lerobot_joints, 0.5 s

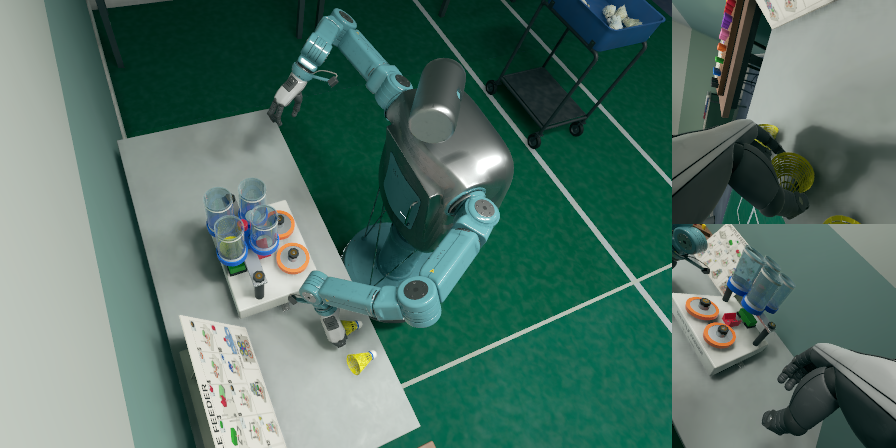R joints 125 82 -82 133 91 -80 37, 435 -297 302, 0 -1 -100, 96 28 -1, 42, tips 15 18 125, 21 76 125, 4 75 125. L joints 108 35 -123 87 91 -96 125, 480 304 36, -45 -11 -89, -8 -98 17, 36, tips 15 -11 124, 16 -81 125, 6 -44 67. Torso joints 190. Base. Camera 821 619 1330, -31 -43 -85, -91 40 13
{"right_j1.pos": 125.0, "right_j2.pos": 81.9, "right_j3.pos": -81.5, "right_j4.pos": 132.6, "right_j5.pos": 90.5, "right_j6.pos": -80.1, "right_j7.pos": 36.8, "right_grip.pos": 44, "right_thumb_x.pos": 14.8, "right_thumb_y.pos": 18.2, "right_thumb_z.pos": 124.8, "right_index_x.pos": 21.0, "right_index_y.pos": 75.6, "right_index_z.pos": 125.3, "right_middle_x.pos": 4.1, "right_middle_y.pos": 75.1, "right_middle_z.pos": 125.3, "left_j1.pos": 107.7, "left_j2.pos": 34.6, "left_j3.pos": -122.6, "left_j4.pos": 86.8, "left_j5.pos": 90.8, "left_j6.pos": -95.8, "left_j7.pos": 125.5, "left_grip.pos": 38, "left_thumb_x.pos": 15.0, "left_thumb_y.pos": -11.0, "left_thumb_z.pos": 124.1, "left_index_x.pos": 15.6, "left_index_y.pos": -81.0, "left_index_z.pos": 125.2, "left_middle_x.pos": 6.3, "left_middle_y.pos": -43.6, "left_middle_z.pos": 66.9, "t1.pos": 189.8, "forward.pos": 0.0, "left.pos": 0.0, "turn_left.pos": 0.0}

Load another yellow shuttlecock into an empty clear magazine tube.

{"right_j1.pos": 124.7, "right_j2.pos": 82.0, "right_j3.pos": -81.8, "right_j4.pos": 132.7, "right_j5.pos": 90.3, "right_j6.pos": -79.8, "right_j7.pos": 36.8, "right_grip.pos": 44, "right_thumb_x.pos": 15.0, "right_thumb_y.pos": 18.2, "right_thumb_z.pos": 124.8, "right_index_x.pos": 20.9, "right_index_y.pos": 75.6, "right_index_z.pos": 125.2, "right_middle_x.pos": 4.1, "right_middle_y.pos": 74.9, "right_middle_z.pos": 125.1, "left_j1.pos": 119.1, "left_j2.pos": 39.6, "left_j3.pos": -119.5, "left_j4.pos": 100.0, "left_j5.pos": 89.9, "left_j6.pos": -100.2, "left_j7.pos": 130.4, "left_grip.pos": 22, "left_thumb_x.pos": 15.8, "left_thumb_y.pos": -18.4, "left_thumb_z.pos": 123.5, "left_index_x.pos": 16.1, "left_index_y.pos": -73.5, "left_index_z.pos": 124.6, "left_middle_x.pos": 6.3, "left_middle_y.pos": -43.6, "left_middle_z.pos": 63.5, "t1.pos": 191.5, "forward.pos": 0.0, "left.pos": 0.0, "turn_left.pos": 0.0}
